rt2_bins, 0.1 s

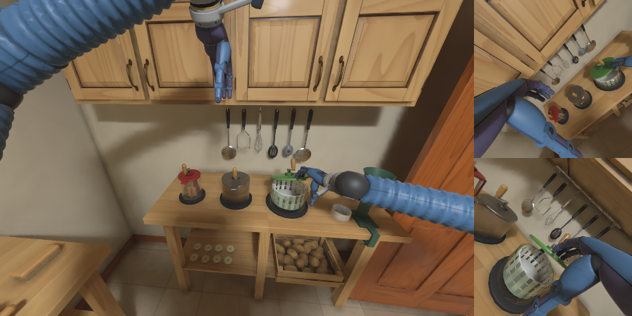R 694 -243 203, 42 12 -90, 86 25 44, 116, tips 15 -27 139, 21 111 142, 6 112 142, -10 109 138. L 529 81 604, 0 0 -100, -100 0 0, 116, tips 15 27 139, 23 -111 142, 6 -111 142, -11 -112 137. Camera 90 6 634, 90 8 -43, 9 -100 0

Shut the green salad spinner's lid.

0 124 127 116 127 129 128 0 128 128 128 128 128 128 128 128 128 128 130 127 128 128 128 128 128 128 0 128 128 128 128 128 128 128 128 128 128 128 128
